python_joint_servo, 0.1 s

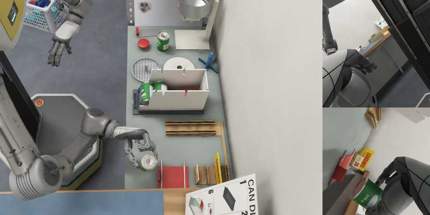R joints 27 51 -88 97 -44 -95 46, 527 -381 116, 43 -89 -13, 90 43 3, 32, tips 13 16 134, 17 79 135, 7 47 69, -11 45 61. L joints -12 44 -40 135 83 -68 -72, 173 87 90, -19 -41 -89, 36 82 -45, 104, tips 9 10 133, 25 -112 135, 7 -113 135, -11 -113 131. Torso joints 819. Base. Camera 508 -772 1188, 6 49 -87, 100 -3 5
right.servo_j([0.465, 0.887, -1.543, 1.695, -0.775, -1.658, 0.805])
right.gripper.move(0.032)
right.move_thumb(0.013, 0.016, 0.134)
right.move_index(0.017, 0.079, 0.135)
right.move_middle(0.007, 0.047, 0.069)
right.move_ring(-0.011, 0.045, 0.061)
left.servo_j([-0.202, 0.765, -0.693, 2.364, 1.445, -1.188, -1.250])
left.gripper.move(0.104)
left.move_thumb(0.009, 0.010, 0.133)
left.move_index(0.025, -0.112, 0.135)
left.move_middle(0.007, -0.113, 0.135)
left.move_ring(-0.011, -0.113, 0.131)
torso.move(0.819)
base.move(0.000, 0.000, 0.000)

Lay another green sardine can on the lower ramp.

right.servo_j([0.516, 0.853, -1.421, 1.862, -0.586, -1.694, 0.727])
right.gripper.move(0.016)
right.move_thumb(0.015, 0.039, 0.130)
right.move_index(0.018, 0.059, 0.130)
right.move_middle(0.007, 0.048, 0.068)
right.move_ring(-0.011, 0.047, 0.060)
left.servo_j([-0.202, 0.764, -0.694, 2.361, 1.444, -1.187, -1.253])
left.move_middle(0.006, -0.113, 0.135)
torso.move(0.820)
